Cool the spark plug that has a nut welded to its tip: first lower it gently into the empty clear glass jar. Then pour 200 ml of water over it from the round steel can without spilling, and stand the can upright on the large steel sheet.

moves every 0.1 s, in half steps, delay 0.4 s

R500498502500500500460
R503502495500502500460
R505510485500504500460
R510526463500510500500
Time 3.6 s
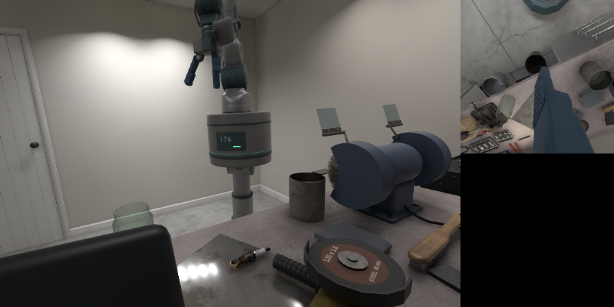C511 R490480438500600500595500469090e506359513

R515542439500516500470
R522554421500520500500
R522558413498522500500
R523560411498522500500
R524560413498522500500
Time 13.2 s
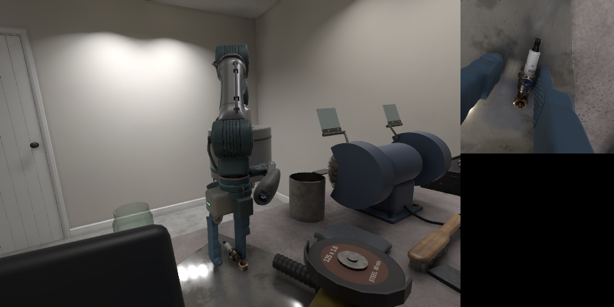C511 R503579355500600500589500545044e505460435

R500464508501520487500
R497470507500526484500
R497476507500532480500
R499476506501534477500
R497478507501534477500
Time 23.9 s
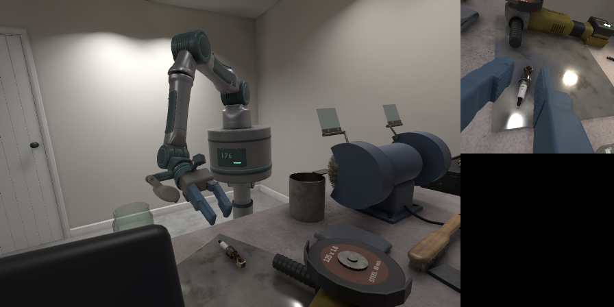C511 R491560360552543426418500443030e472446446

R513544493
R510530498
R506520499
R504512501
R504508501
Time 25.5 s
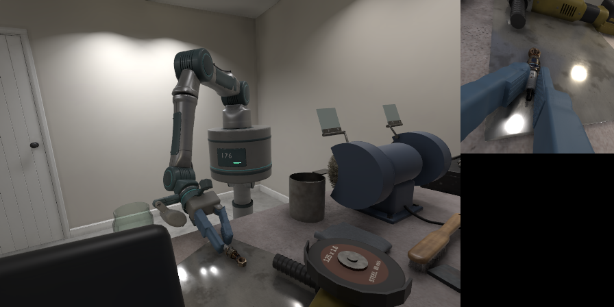C511 R495576357552542425418500443011e474461441

R503484503
R498464502501496506500
R494446501504492509500
R486436501508486517500
R482436500511482522500
R477438499512478526500
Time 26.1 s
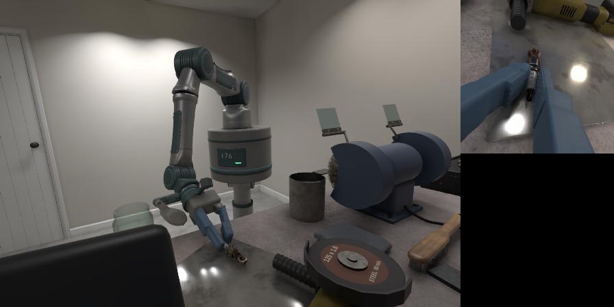C511 R495574357551543426418500443011e474460441

R475440499514478528500
R473442500515476530500
R473444498513476530500
R471448498513476530500
R471452498515478530500
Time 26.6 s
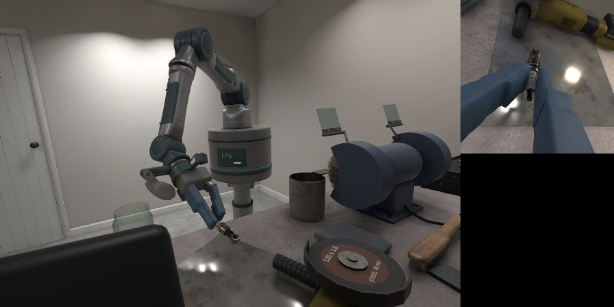C511 R491560357553557437428491432011e475444446

R469454499515478530500
R467458499513478530500
R465460500513476530500
R463462500515476530500
R463464498515478530500
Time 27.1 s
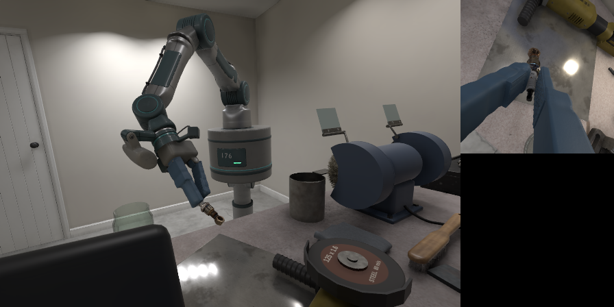C511 R483547356546576455446484417011e477432450

R463468498513478530500
R461472498513476530500
R459474499515476530500
R459476499515478530500
R458478497513478530500
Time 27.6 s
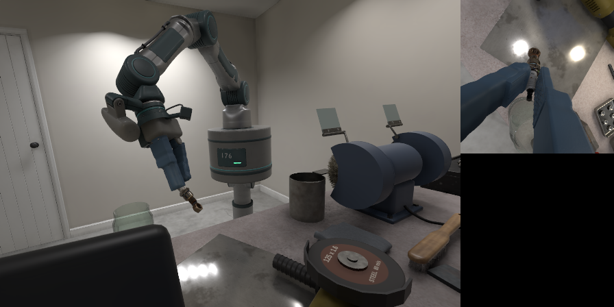C511 R473538355532591473469483406011e479430451

R456480497512476528500
R456482497514476528500
R454486498515478530500
R454488498513478530500
R454490498512478528500
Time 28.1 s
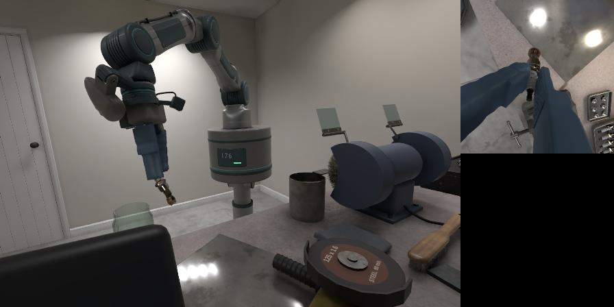C511 R462532353512599489492490401011e482434447

R458492497512480526500
R469496499509484521500
R480498500505490513500
R491496504502494508500
hold
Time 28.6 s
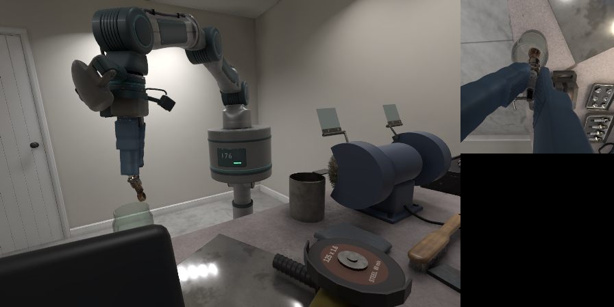C511 R450529351488599501513502401011e483445443

hold
hold
R501498504
hold
hold
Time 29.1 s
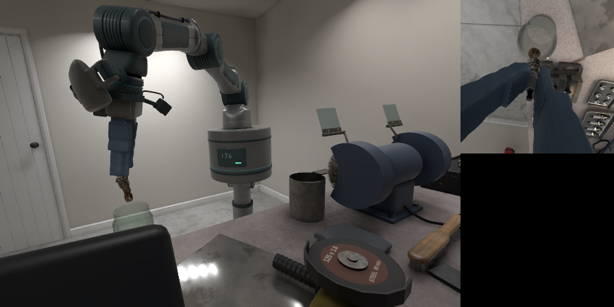C511 R447529351479598503520507402011e484450441

hold
hold
R502498508
hold
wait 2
R501510506500500498500
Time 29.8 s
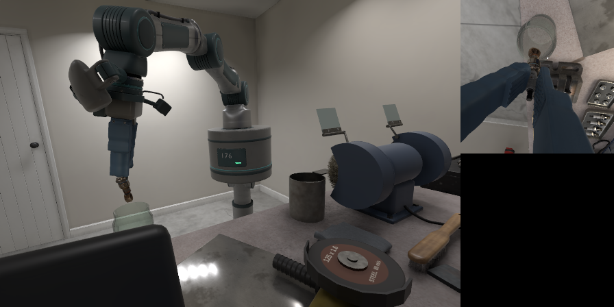C511 R447529351480598503520507402011e484450441

R500526508502500498500
R500548510501500496500
R500562510501500494500
R501570512500502492500
R500566510501502494500
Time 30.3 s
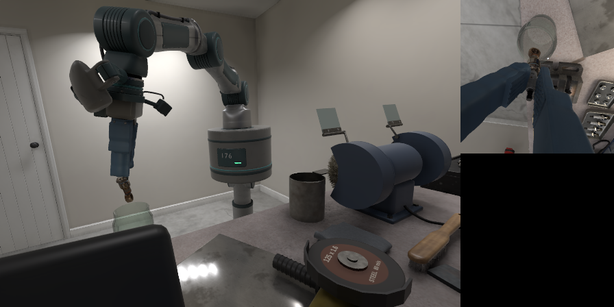C511 R447529351480598503520507402011e484449441

R502558508501500494500
R503550505
R503542505499500496500
R503536505
R501530506500500498500
